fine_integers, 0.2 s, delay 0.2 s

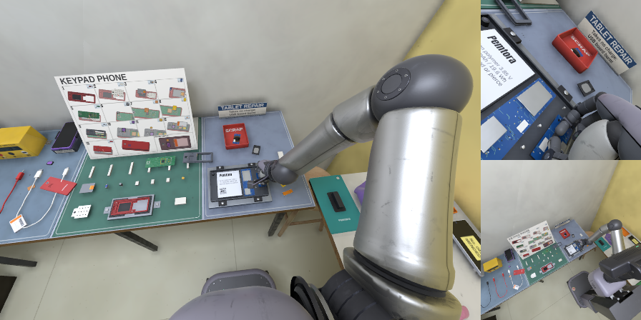R 445 -116 841, -9 9 -99, 100 5 -8, 0, tips 15 30 91, 15 47 92, 6 38 53, -8 36 48. Base. Camera 122 -9 1441, 57 -6 -82, -11 -99 0
44458,-11596,84121,-20818,-21824,-103,11,1508,2961,9086,1547,4691,9157,562,3771,5266,-823,3556,4754,0,0,0

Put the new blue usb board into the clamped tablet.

44429,-11492,83744,-20830,-21812,-105,0,1577,3727,8731,1683,4072,8822,560,3792,5322,-820,3519,4783,-10,25,-1
